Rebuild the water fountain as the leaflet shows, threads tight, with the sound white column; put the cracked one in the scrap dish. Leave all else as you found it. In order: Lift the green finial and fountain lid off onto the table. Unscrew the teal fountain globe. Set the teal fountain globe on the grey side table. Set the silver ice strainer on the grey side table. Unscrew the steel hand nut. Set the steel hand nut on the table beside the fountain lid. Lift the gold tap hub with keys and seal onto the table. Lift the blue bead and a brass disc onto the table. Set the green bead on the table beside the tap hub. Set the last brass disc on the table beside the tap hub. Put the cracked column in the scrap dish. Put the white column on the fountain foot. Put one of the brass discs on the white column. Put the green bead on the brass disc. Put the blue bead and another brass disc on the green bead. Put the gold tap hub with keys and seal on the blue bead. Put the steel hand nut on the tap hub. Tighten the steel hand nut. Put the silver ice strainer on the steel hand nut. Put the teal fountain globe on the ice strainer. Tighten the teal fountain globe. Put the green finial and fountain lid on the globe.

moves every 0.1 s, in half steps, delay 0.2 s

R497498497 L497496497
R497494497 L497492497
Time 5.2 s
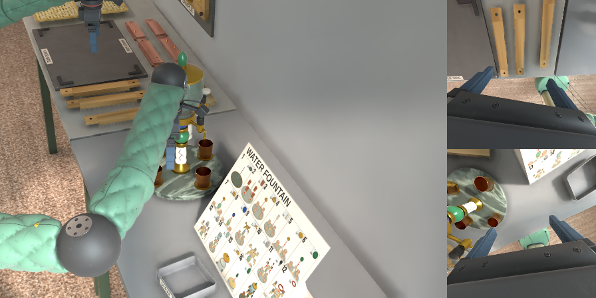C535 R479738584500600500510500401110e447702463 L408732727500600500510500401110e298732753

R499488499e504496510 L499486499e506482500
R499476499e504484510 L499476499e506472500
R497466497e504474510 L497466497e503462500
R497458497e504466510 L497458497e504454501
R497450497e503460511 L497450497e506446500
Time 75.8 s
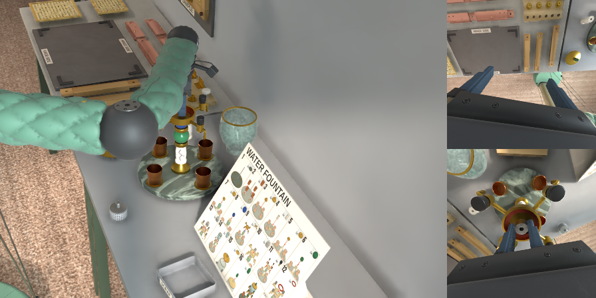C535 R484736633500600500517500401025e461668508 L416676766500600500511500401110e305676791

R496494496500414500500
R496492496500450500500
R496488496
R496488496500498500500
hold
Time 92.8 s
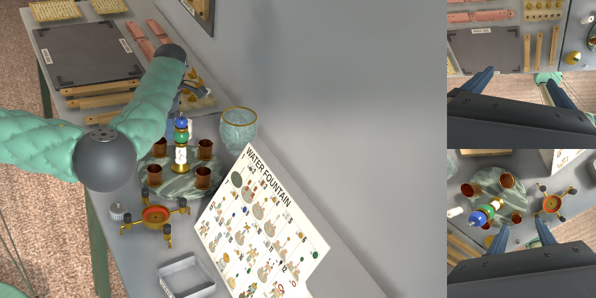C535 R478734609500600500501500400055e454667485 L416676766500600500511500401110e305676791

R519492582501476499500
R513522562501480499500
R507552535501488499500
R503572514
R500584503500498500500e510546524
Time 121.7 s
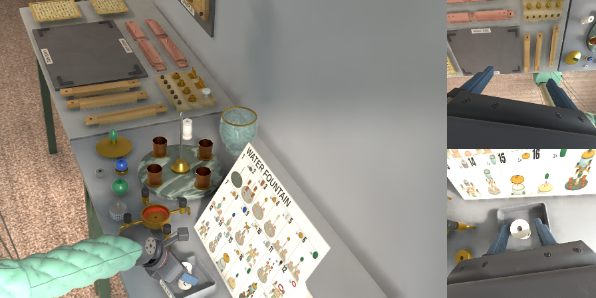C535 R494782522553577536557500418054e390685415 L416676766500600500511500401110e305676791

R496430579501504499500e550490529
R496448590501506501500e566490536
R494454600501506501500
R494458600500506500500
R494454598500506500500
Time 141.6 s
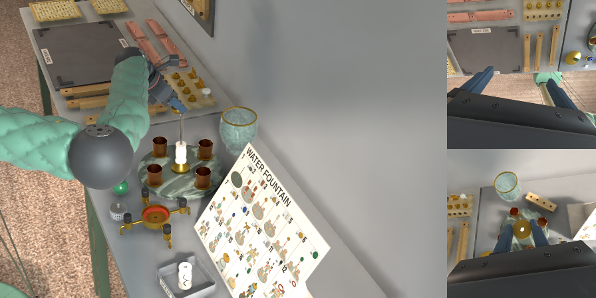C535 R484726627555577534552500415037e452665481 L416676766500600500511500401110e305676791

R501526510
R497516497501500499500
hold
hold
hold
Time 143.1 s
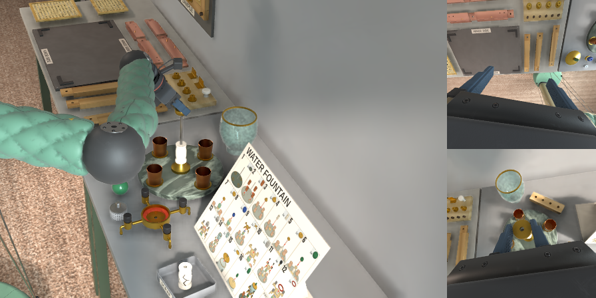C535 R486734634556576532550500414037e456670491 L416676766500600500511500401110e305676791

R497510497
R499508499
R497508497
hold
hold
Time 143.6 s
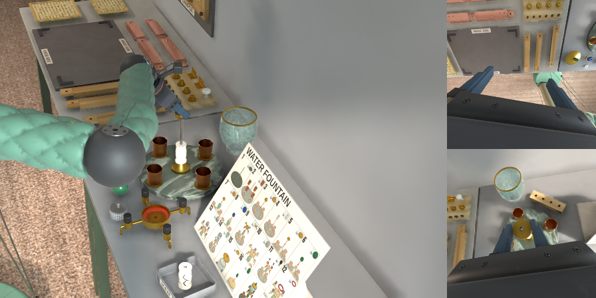C535 R486737634556576532550500414037e456672492 L416676766500600500511500401110e305676791

R497496497
R497488497
hold
R497492497
hold
hold
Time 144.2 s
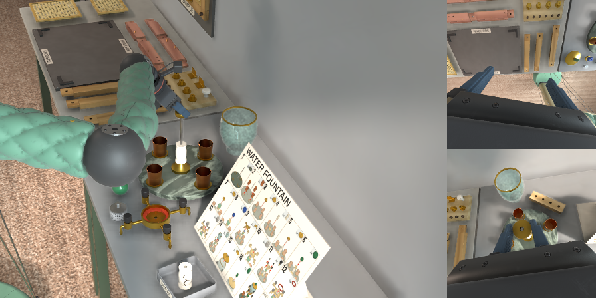C535 R486736634556576532550500414037e456671491 L416676766500600500511500401110e305676791

hold
R500500497
R500504497
R497506497
R497506497
hold
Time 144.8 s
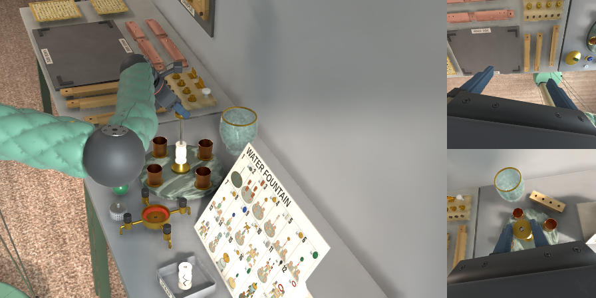C535 R486737634556576532550500414037e456672491 L416676766500600500511500401110e305676791

hold
R497494497
R497488497
hold
R497492497
hold
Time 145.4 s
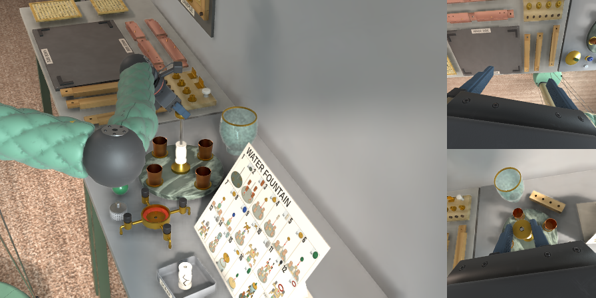C535 R486736634556576532550500414037e456672491 L416676766500600500511500401110e305676791

hold
hold
R499500499
R497504500
R496506499
R497506497
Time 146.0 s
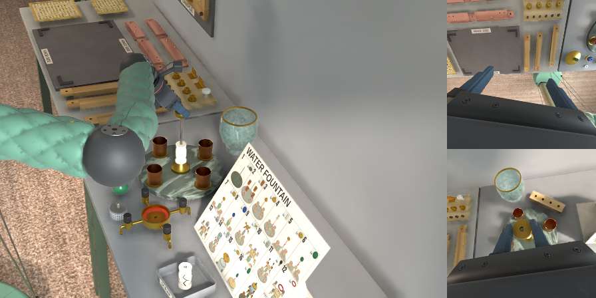C535 R486736634556576532550500414037e456671491 L416676766500600500511500401110e305676791

hold
hold
hold
R499510499
R499526499
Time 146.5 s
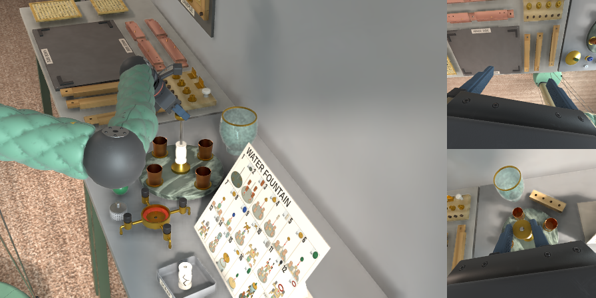C535 R486738634556576532550500414037e456672491 L416676766500600500511500401110e305676791

R497546497
R497558497
R499566499e504538516
R499564499e504536518
R497552497e501538513
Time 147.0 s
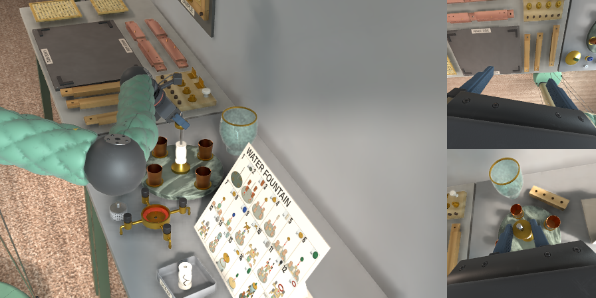C535 R486747634556576532550500414037e457679492 L416676766500600500511500401110e305676791

R497540497e501532513
R500524497
R497516497
R497504497
hold
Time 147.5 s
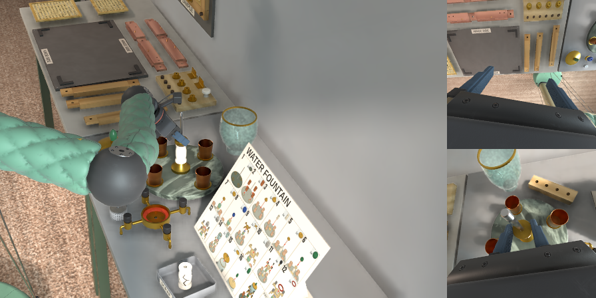C535 R486761634556576532550500414037e457686494 L416676766500600500511500401110e305676791

hold
hold
R499496499
hold
hold
hold
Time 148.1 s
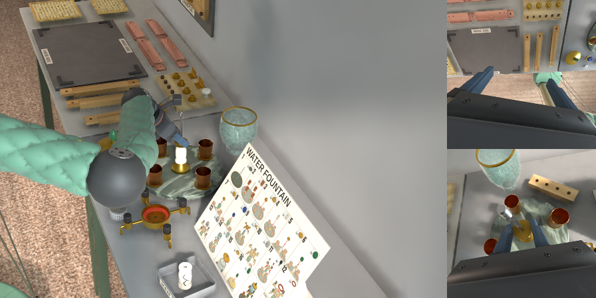C535 R486762634556576532550500414037e457687494 L416676766500600500511500401110e305676791

R497498497501500499518
hold
R497498497500500500500
hold
R499496499
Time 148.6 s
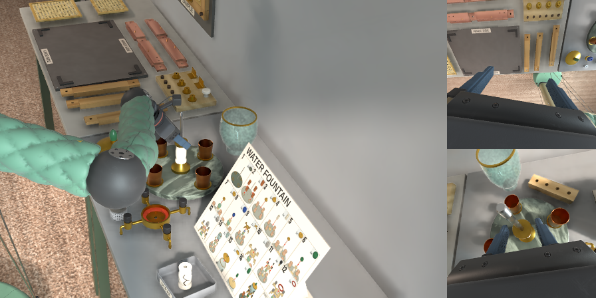C535 R486762634556576533550500414055e456687494 L416676766500600500511500401110e305676791

R493490496
R485480490
R469464480499502501500
R454450470499506501500
R436464459500518500500
R422496451500534500510
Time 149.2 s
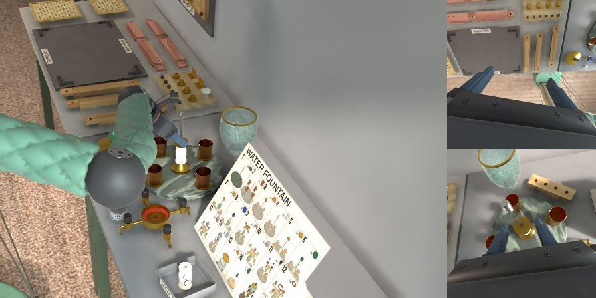C535 R483758632556576532550500413055e456685492 L416676766500600500511500401110e305676791

R417526449500544500500
R422542451500550500500
R420552449500552500500
R419554451500552500500e505560548
R423552452500550500500e515514564
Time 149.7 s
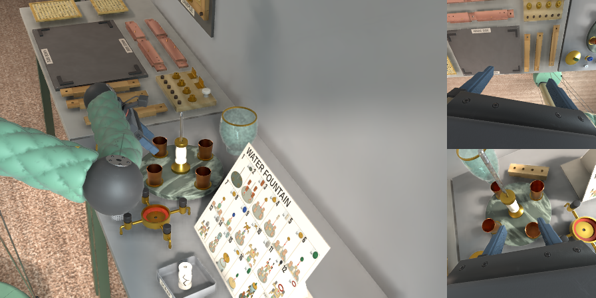C535 R465757622562576517526500403065e456691492 L416675766500600500511500401110e305676791

R428548458500546500500e523476575
R448538470499534499500e522468565
R466530480499522501500e516468551
R486516488499510501500e509478530
R494504494
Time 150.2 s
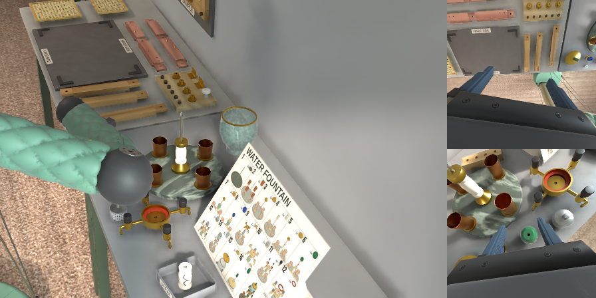C535 R445772610564576488480501402065e459694506 L416676766500600500511500401110e305676791

hold
hold
hold
hold
hold
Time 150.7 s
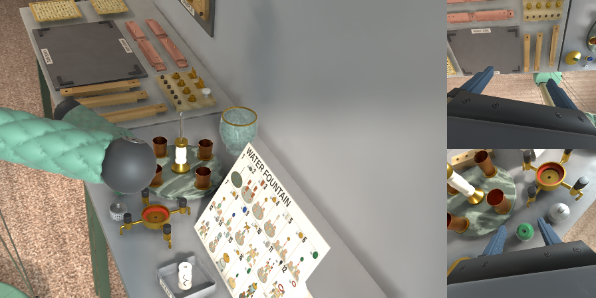C535 R443774608563576485476500403065e460691510 L416675766500600500511500401110e306676791

R499500499
hold
hold
hold
R499510499e505484517
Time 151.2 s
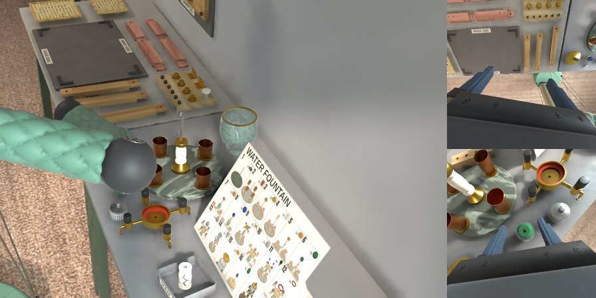C535 R443774609562577484476500403065e460691510 L416676766500600500511500401110e306676791

R499528499e508476531
R499546499e504500530
R499560499e500528520
R500554497
R499536496
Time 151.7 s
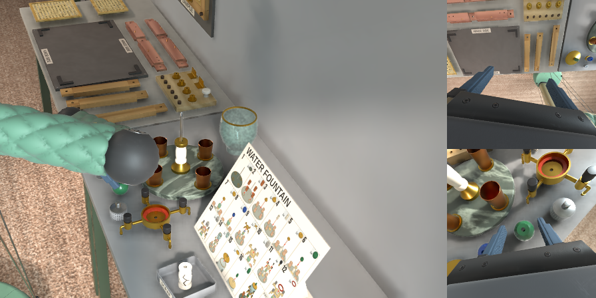C535 R443780609563576484476500403065e461689514 L416676766500600500511500401110e306676791

R497518497
hold
hold
R497496500500500500460
R499498499500500500460
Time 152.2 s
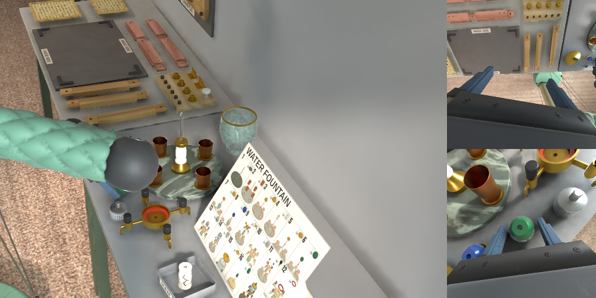C535 R443789608563576484476500403065e461694515 L416676766500600500511500401110e306676791

R499498499500500500460
R500498497500500500490
R500496497500500500490
R499486499500500500490
R500468500
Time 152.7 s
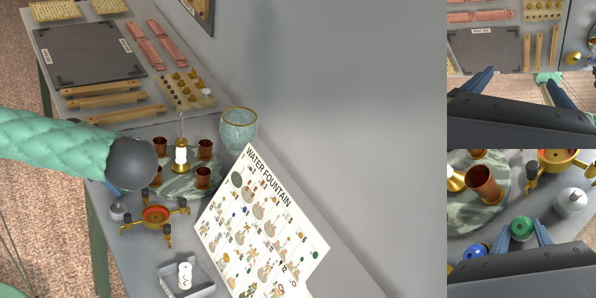C535 R443789608562576484476500403047e461694515 L416676766500600500511500401110e306676791

R507442504501496499500
R518422510501490499500
R529410516500484500500
R541406522500480500500
R545410526500476500500
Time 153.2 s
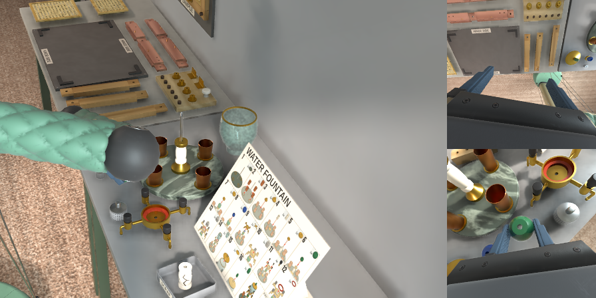C535 R446776610563576488481500402047e461686514 L416676766500600500511500401110e306676791

R550410529500474500500
R550412529500472500500
R552412530501472499500
R552412530501472499500
R552414530500472500500
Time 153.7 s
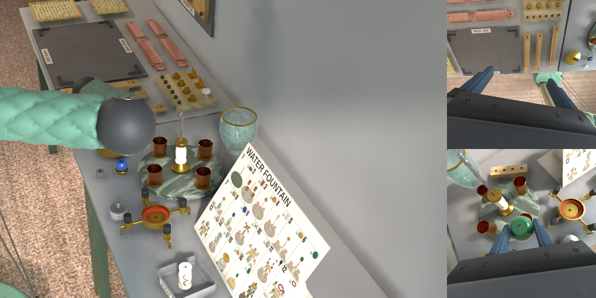C535 R459753618564577503504500400047e460664507 L416676766500600500511500401110e306676791

R549414530500472500500
R549416530500472500500
R556422532501470499500
R560436536501468499500
R556472532500470500500e497488497
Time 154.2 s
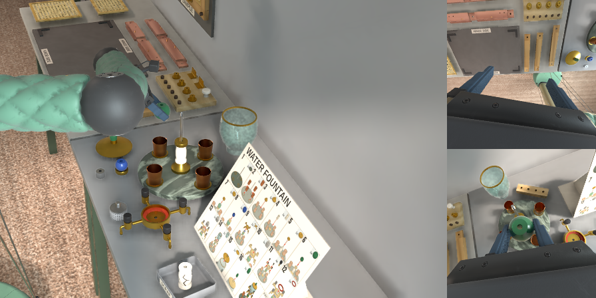C535 R472733626562577517527499404047e456647499 L416676766500600500511500401110e305676791

R545510526500476500500e506510509
R529528516501484499500e510526513
R511528506501492499500e510528510
R499514499e507518510
Re504508510
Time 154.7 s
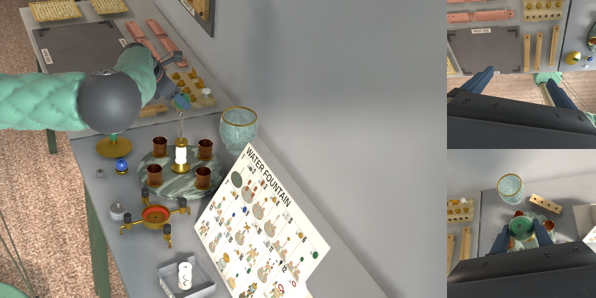C535 R486729634556577531549500413047e455645497 L416676766500600500511500401110e305676791

hold
hold
R497498497
R497502497
R496506496
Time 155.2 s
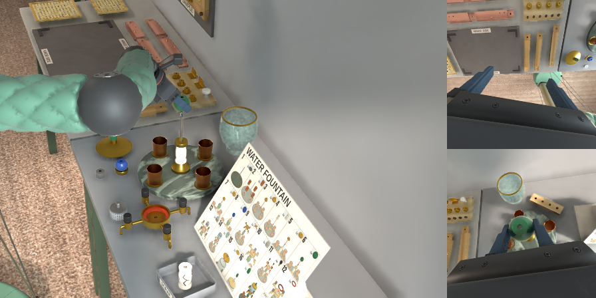C535 R486731634556576532550500414047e455646497 L416676766500600500511500401110e305676791

R496508496
R497508497
R497506497
R497506497
R499508499
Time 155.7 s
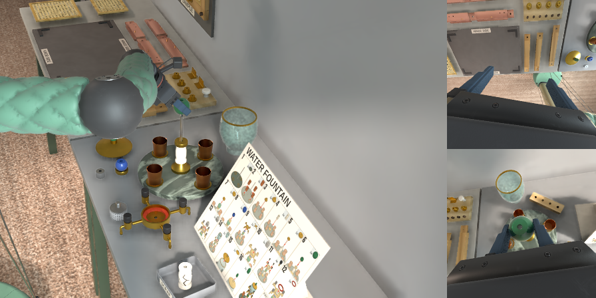C535 R486733634556576532550500414047e455648497 L416676766500600500511500401110e305676791

R499508499
R497508497
R497508497
R497506497
hold
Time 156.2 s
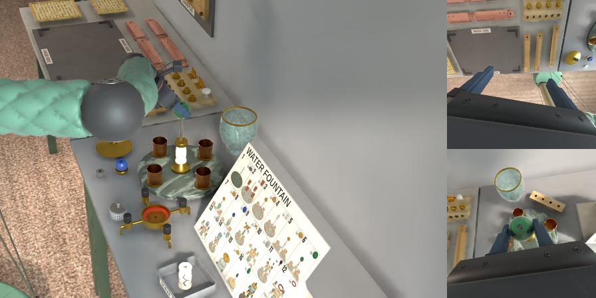C535 R486736634556576532550500414047e456650497 L416676766500600500511500401110e305676791

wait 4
R499496496
hold
hold
hold
R499508499
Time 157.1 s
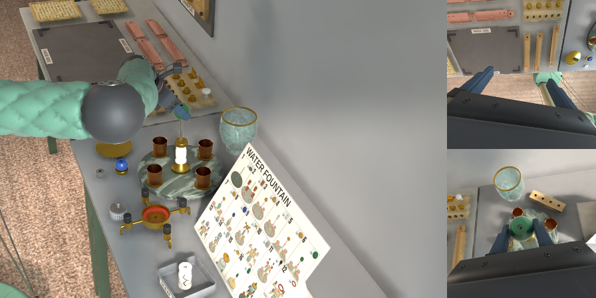C535 R486737634556576532550500414047e456651497 L416676766500600500511500401110e305676791

R499522499
R497540497
R497552497
R497560497
R497558497e510542516
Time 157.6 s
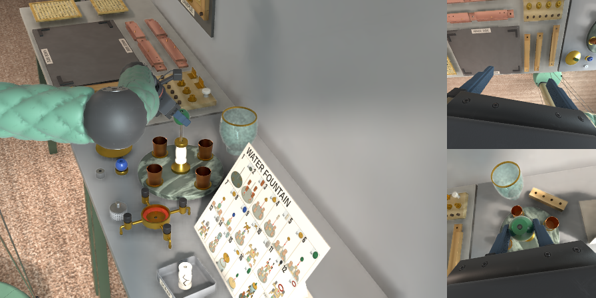C535 R486744634556577532550500414047e457654498 L416676766500600500511500401110e305676791

R497546497e508532517
R499528499
R497518497
R497514497
hold
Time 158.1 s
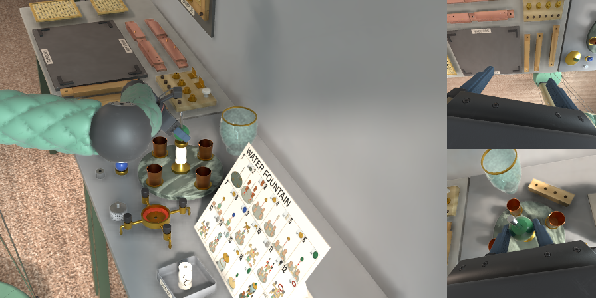C535 R486757634556576532550500414047e458663500 L416676766500600500511500401110e305676791

hold
hold
R499498499500500500518
hold
hold
R497498497
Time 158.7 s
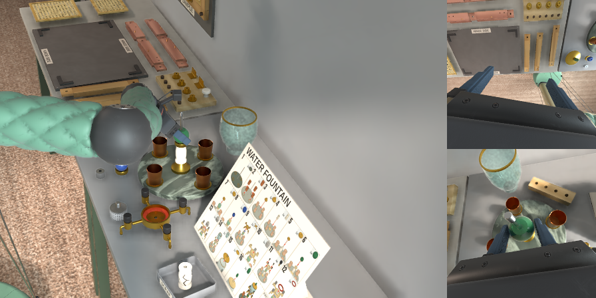C535 R486758634556576532550500414063e459665500 L416676766500600500511500401110e305676791

R494492494
R487482490
R473468484500500503500
R455454480499500504500
R435464479494504511500
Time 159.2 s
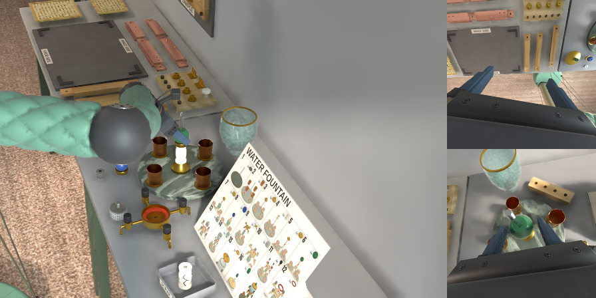C535 R484756633556577532550500414065e458664499 L416676766500600500511500401110e305676791

R414496486488506525500
R405528497482508537491e512488550
R407552504477510542500
R407564510477510545500
R407566510477508545500
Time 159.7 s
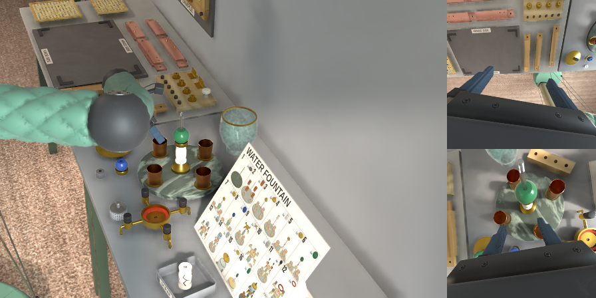C535 R464755630540589522546501411059e458658501 L416675766500600500511500401110e305676791

R409564507480508542500
R419564506482508537500
R442558503487506527500
R467542501493504515500
R486524500
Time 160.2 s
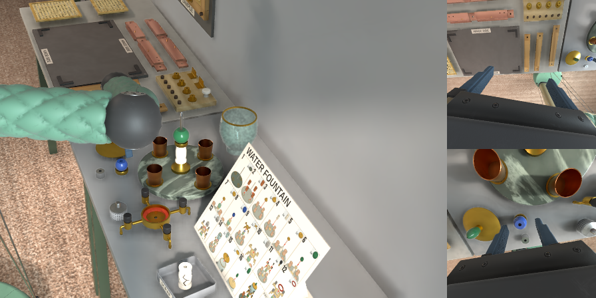C535 R442773633505600502538500408056e462667516 L416676766500600500511500401110e306676791

R496508499500500503500e501506513
Re501500507
hold
hold
R499508499
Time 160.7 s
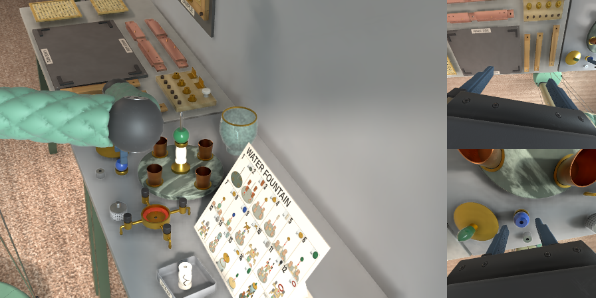C535 R439778633500600500537500407056e463672520 L416676766500600500511500401110e305676791

R499524499
R499542499
R497554497
R497548497
R499530499
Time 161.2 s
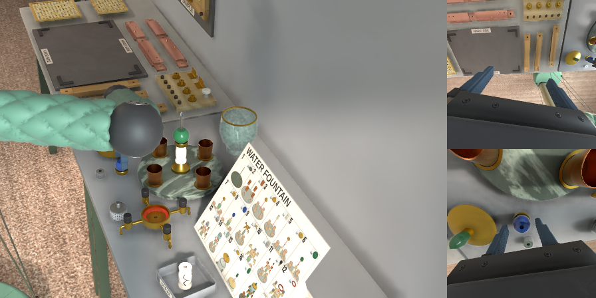C535 R439785633500600500538500407056e463676520 L416676766500600500511500401110e305676791

R499514499
hold
hold
R499496496500500500460
R500496497500500500460
R499498499500500500460
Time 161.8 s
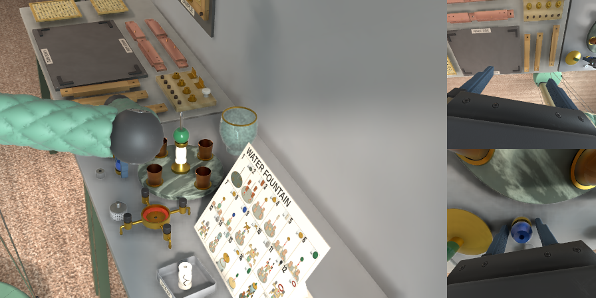C535 R439791633500600500538500407056e463681522 L416676766500600500511500401110e305676791

R499498499501500499460
R497496497
R499482499500500500500
R501464499
R516434499500502500500
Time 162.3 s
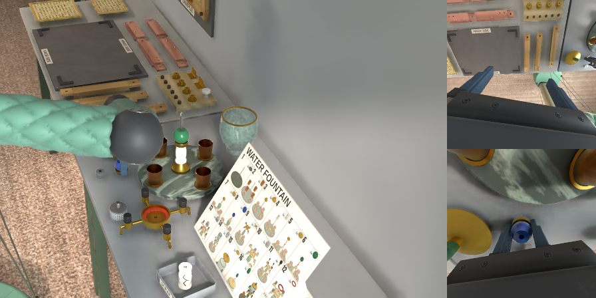C535 R439791633500600500538500407037e463681521 L416676766500600500511500401110e306676791

R528410498e499446490 Le506492500
R545398498500504500500e497440489
R552402499500506500500e496446487
R558402499500506500500
R561400499500504500500
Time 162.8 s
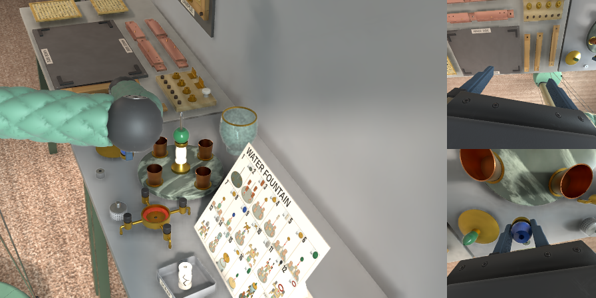C535 R445773633500600500536500407037e462669517 L416676766500600500511500401110e305676791

R562400498500504500500
R562402495500506500500
R561402497500506500500e493454496
R559404498499506499500
R564408500500506497500
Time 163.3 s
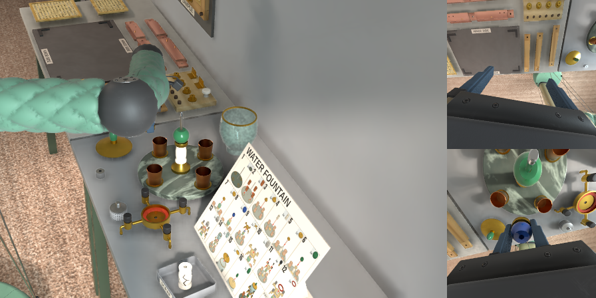C535 R462748633500600500531500405037e460656511 L416676766500600500511500401110e306676791

R565420498501506499500
R564454497500506500500
R554496498500504500500
R535522499
R514528497
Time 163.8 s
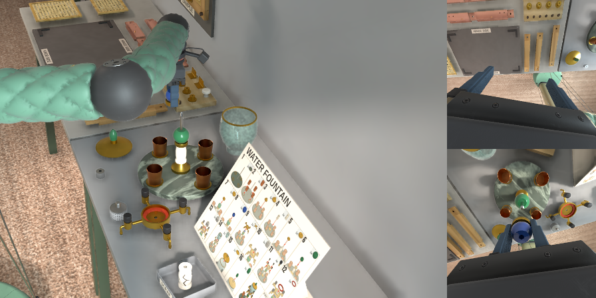C535 R479727633500600500526500403037e458647510 L416676766500600500511500401110e305676791

R500518497
R497504497
R497496497500502500500
R497496497
Re503500514
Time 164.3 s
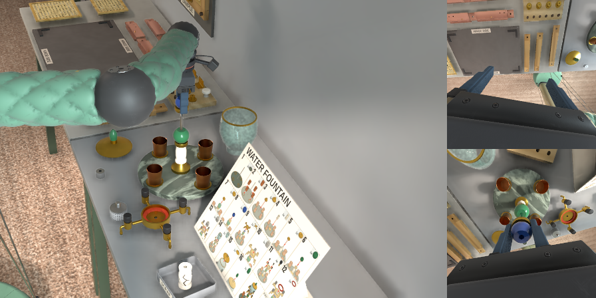C535 R484733633500600500525500403037e459650511 L416676766500600500511500401110e305676791

hold
hold
hold
R499500499
R497504500
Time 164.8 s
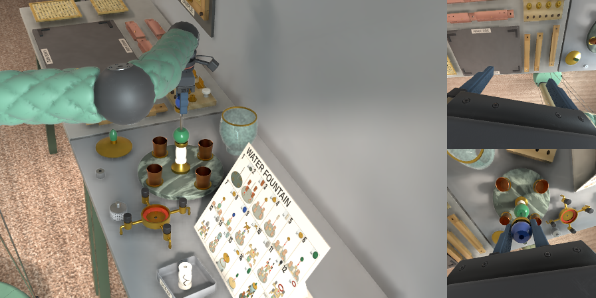C535 R484733633500600500524500403037e459649511 L416676766500600500511500401110e305676791

R497506500
R497506497
R497508497
R497508497
R499508499
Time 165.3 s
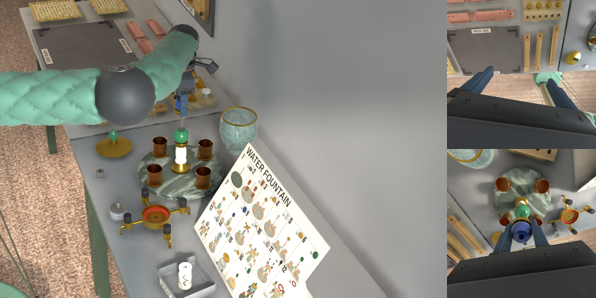C535 R484735633500600500524500403037e459650511 L416676766500600500511500401110e305676791

R499506499
R497508497
R497508497
hold
hold
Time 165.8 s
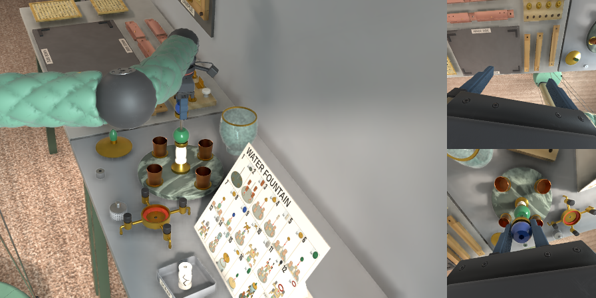C535 R484738633500600500524500403037e460652512 L416676766500600500511500401110e305676791

hold
R497498497
R497502497
R500504497
R500506497
R497506497
